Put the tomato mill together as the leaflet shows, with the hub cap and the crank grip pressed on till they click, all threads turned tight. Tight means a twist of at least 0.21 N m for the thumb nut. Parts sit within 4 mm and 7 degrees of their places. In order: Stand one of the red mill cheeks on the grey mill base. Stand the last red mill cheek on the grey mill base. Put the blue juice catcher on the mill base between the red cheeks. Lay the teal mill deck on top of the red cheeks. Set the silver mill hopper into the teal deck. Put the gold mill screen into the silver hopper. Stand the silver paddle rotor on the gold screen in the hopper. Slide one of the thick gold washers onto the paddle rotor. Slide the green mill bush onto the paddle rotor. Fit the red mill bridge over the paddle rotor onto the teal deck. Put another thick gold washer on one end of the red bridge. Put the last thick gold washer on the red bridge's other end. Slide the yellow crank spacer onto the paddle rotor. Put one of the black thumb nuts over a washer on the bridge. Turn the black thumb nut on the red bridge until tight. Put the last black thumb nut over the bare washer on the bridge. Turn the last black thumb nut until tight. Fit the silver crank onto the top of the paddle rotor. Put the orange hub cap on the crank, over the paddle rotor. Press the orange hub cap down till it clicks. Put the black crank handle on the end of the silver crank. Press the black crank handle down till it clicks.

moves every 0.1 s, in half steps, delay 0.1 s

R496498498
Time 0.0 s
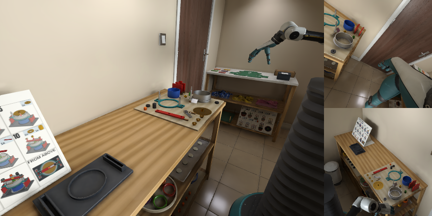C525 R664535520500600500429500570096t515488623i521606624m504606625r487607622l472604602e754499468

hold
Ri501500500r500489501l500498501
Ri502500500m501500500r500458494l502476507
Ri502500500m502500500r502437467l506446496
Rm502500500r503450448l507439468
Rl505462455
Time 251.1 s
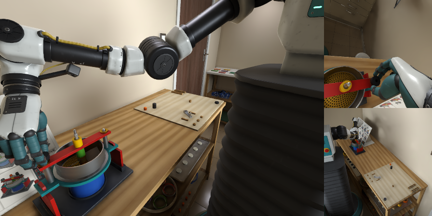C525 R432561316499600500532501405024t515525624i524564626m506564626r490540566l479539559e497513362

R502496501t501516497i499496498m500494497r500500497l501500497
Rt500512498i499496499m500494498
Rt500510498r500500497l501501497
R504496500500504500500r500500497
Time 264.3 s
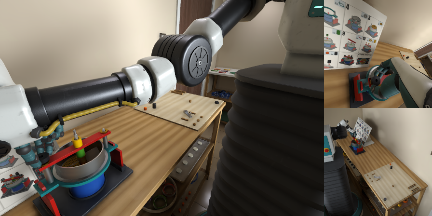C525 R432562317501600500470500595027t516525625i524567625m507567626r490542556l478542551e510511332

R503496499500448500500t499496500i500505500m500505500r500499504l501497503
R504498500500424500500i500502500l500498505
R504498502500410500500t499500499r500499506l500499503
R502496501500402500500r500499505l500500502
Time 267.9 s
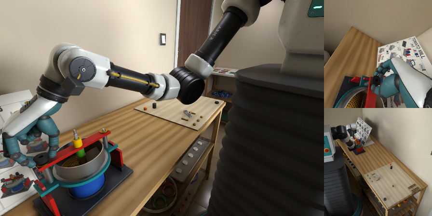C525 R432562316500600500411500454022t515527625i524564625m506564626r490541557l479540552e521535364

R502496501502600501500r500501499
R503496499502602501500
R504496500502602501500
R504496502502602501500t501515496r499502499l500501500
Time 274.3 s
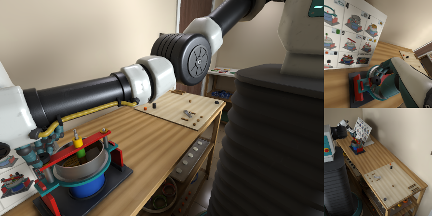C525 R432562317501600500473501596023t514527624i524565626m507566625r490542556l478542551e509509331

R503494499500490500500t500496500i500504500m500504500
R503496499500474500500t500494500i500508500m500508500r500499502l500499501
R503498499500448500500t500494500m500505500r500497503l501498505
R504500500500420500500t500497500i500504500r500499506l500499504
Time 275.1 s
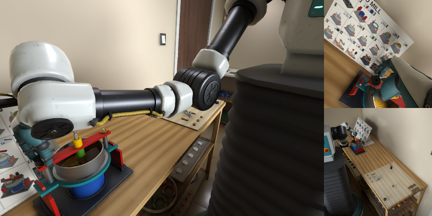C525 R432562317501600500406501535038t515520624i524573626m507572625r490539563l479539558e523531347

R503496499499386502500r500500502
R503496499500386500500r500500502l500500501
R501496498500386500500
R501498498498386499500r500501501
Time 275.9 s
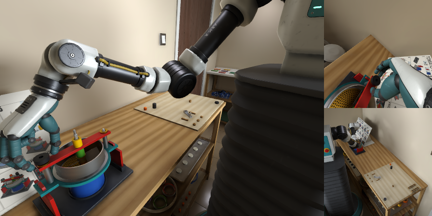C525 R432562316499600501471500404038t515520624i524573626m507572625r490540566l479539560e510528372

R503496499499458497500
R503496499498480499500
hold
R504494502500498500500
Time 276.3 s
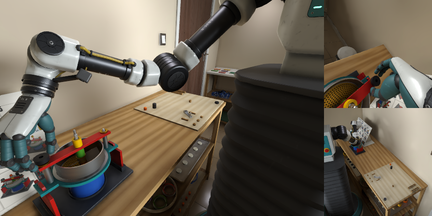C525 R432562316499600500484500401038t515520624i524573626m507572625r490540566l479539560e506524371

R504496502
hold
hold
R502498501501500498500
Rt500505500i500494500m500495500
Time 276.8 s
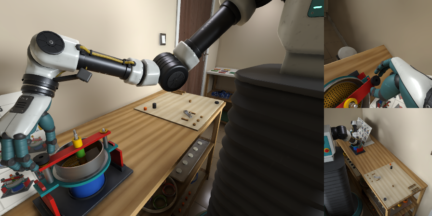C525 R432562316500600500485500401038t515520624i524573626m507572625r490540566l479539560e505524371

hold
Rt500505500i500494500m500495500
Rt500504500i500494500m500495500
Rt500504500i500494500m500495500
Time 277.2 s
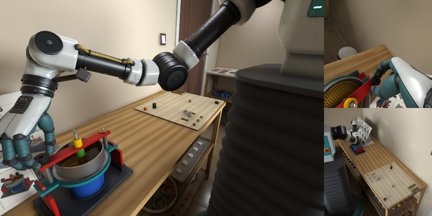C525 R432562316500600500485500401027t515525624i524567626m507567625r490540566l479539560e505524371

Rt500504500i500499500m500495500
Rt501505499i499496499m500498499
Rt502515496i498491497m499494497r500501498l500501498
Rt502521493i498487496m499491495r500500497l501500497
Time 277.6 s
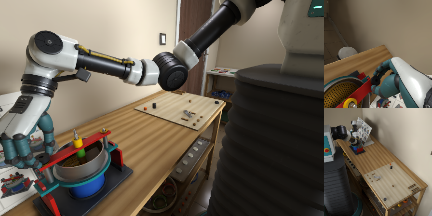C525 R432562316500600500485500401023t515527625i524565626m507564626r490540566l479539560e505524371

Rm499491496r500500497l501500497
R503496499500510500500i498487496m500490497r500500497l501500497
R503496499500524500500m500491497r500500497
R504496500500538500500r500500497l500500498
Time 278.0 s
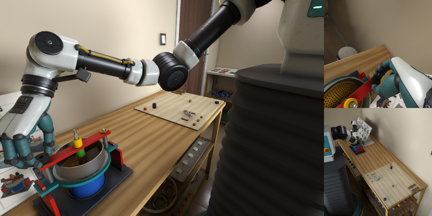C525 R432562316501600500480500402021t514528624i524564626m506563625r490540562l479539556e506525372

R504496502499548502500r500500497l500500498
R502496501501554503500
R502496501502560501500t504520494r500501497l500501498
R503496499500564500500
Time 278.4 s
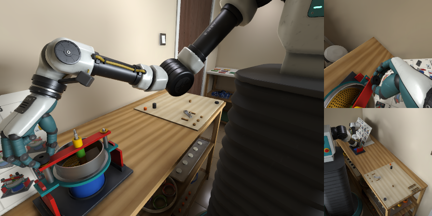C525 R432562317500600500448500415021t513528624i524564626m506563625r491540559l479540553e513531372

R503496499500568500500
R502496501500570500500t505520494r499501499l500501499
R502496501502572501500t506521493m499490496
R502496501502570501500t507524492i498486495m499489495r499501499l500501499
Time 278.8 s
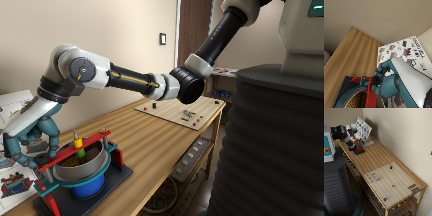C525 R432562317501600499414500449020t512528624i524563626m506563625r490541557l479541552e520535365

R504496500502568501500t507527491i497485495m499487495r500501499
R502496501502564501500t508528490i497485495m499487494r500502499
R502494501502560501500
R504494502500554500500t512528490m500486494
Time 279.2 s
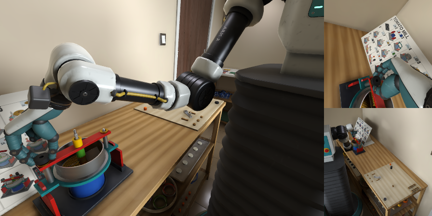C525 R432562316501600500400501493020t509528624i524562625m506563625r490543556l478542551e524535355

R504496502499546502500
R502496501502534501500t514529490
hold
Rt516529489
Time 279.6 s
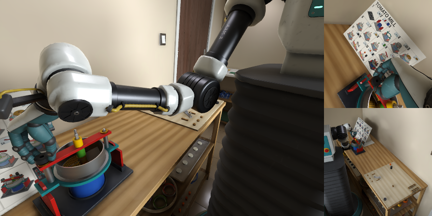C525 R432562317501600500402500522019t508528624i524561625m507564625r490543556l478542551e524533350

hold
hold
R504496500499510502500t517529489m498485493
R504496500499518502500
R504496500500522500500
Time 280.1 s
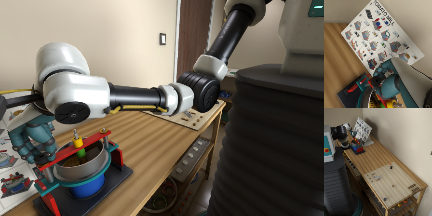C525 R432562317500600500403500525019t509528624i525562625m507564625r490543556l478542551e524533349

R502494501500520500500t518529489i497486495
R502494501500514500500
hold
Rt519530488i496485494
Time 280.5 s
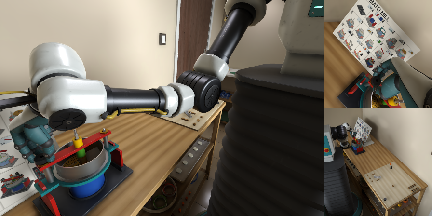C525 R432562317500600500406500535020t510528624i525562625m506564625r490543556l478542551e523532347

hold
Rt514523492i497489496m499488495
R502498501t498507498i500497499m500496498
Rt490498500i501502500m500501500
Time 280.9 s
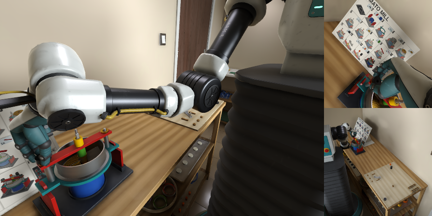C525 R432562317500600500406500535019t519528624i524561625m506564625r490543556l478542551e523532347

Rt491496500i501504500m500503500
R504498502t493495499i501506500m500505500
Rt498492499i500512500m500510500r500498504l500498504
R504492500t502493500i499509500m500507500r500499503l500499503
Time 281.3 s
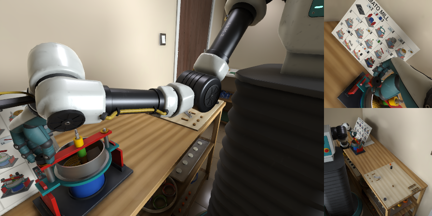C525 R432562317500600500407500536032t511522624i525568625m506570625r490543557l478541552e523532347

R504464500t503498501r500498507l501498506
R504434506500498500500t503500501i499503500m500501500r500499504
R504418532500490500500m500501500r500500504l501499504
R504422563500480500500r500500502
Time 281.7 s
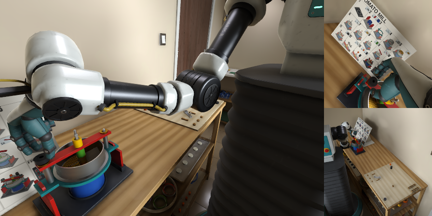C525 R432554318500600500406500535041t514519625i524574625m506574625r490541563l479539557e521531348

R506452592500474500500r500500502l500500502
R506484607500470500500
R507516610501468498500r500499501
R508532603500468500500r500499501
